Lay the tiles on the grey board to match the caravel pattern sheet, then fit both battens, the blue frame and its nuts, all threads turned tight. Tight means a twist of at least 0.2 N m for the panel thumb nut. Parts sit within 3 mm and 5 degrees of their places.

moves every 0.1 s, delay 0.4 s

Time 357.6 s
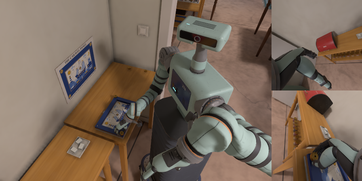C544 R476762423500600500406500466014t505525603i519552605m504552605e534734494 L514629303500600500595500531080t513510603i518411604m503410605e598625307

Rt500499500i501500500m500501500
Rt501499500i500501500m500502500
Rt502499500i500502500m500502500
R501499501t501498500i500503500m500502500
R501499501t504492501i500509500m500509500
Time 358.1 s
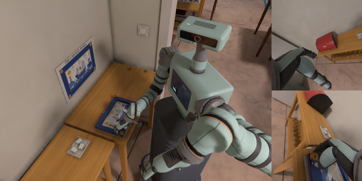C544 R476762423500600500406500467016t504524603i519553605m503552605e534734494 L514629303500600500595500531080t513510603i518411604m503410605e598625307

Rt507489501i500510500m500510500
Rt507493501i499506500
hold
Rt502500500
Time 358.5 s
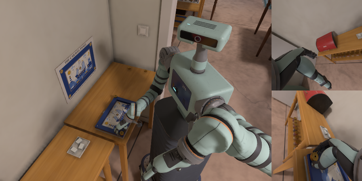C544 R476762423500600500406500467021t504522603i519556605m503555605e534734494 L514629303500600500595500531080t513510603i518411604m503410605e598625307

hold
R501495501
R501489502e496499500
R501486505500498500500e493498506
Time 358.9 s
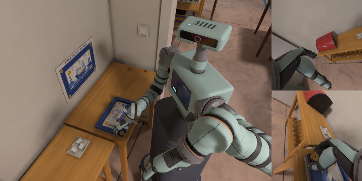C544 R476762423500600500406500467039t512513604i518564605m503565605e534734494 L514629303500600500595500531080t513510603i518411604m503410605e598625307

R502488509500495500500e494497512
R505492523500489500500
R510495542500480500500
R514497555500474500500
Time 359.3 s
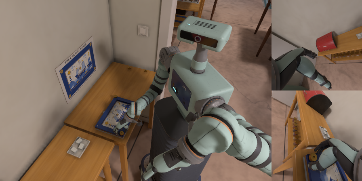C544 R476760423501600500405500467038t512514604i518564605m503565605e533734494 L514629303500600500595500531080t513510603i518411604m503410605e598625307

R515499559500472500500
R515499559500471499500
R516499558500470499500
R516500558499471499500
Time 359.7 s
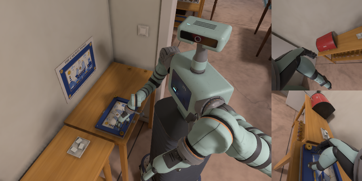C544 R479756436500600500415500447038t512514604i518564605m503565605e532731509 L514629303500600500595500531080t513510603i518411604m503410605e598625307

R515499558499471499500
R514498556500471499500
R512499554500474499500
R511499554500475499500e492443508
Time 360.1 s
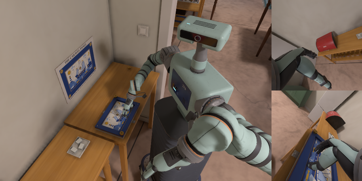C544 R485756458500600501442500419038t512514604i518564605m503565605e531708542 L514629304500600500595500531080t513510603i518411604m503410605e598625307

R511499556501474500500e510467507
R514499557500472500500e516479507
R515498558499471500500e512483504 Le499500500
R515498558499471499500
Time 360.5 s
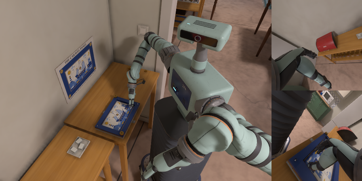C544 R492757482500600500481500402038t512514604i518564605m503565605e524672557 L514629304500600500595500531080t513510603i518411604m503410605e598625306

R515499558500471499500
R514500558501471500500
R514499558501471500500
R515499558501471499500
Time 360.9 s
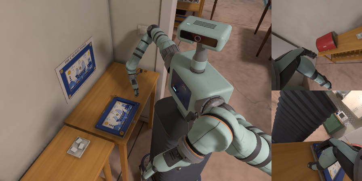C544 R499756509500600500527500404038t512514604i518564605m503565605e529660560 L515629304500600500595500531080t513510603i518411604m503410605e598625306

R516499558501471499500
R516499558501471500500e500497500
R515498558501471500500e501497500
R515498559502471500500e501498500
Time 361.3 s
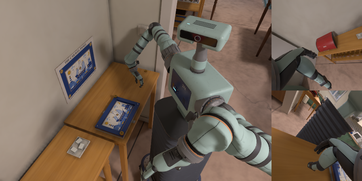C544 R504756531500600499561499421038t512514604i518564605m503565605e531657560 L514629304500600500595500531080t513510603i518411604m503410605e598625306

R515499558502471500500
R515499558501471500500
R515499557501471500500
R514501551502474500500
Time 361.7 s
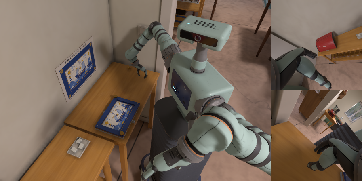C544 R511756556500600498589499454038t512514604i518564605m503565605e532655560 L514629304500600500595500531080t513510603i518411604m503410605e598625306

R511503535502482500500
R506505519502490500500e510511502
R502506509502495500500e510514502
R501507503501498500500
